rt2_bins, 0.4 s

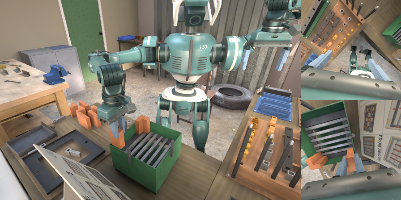R 556 -255 213, 0 0 -100, 91 -42 0, 21. L 340 241 395, 0 0 -100, 0 -100 0, 110. Base. Camera 972 -78 574, -87 -14 -48, -14 99 -2

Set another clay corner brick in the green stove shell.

0 128 127 96 128 128 128 254 128 128 128 128 128 128 0 128 128 128
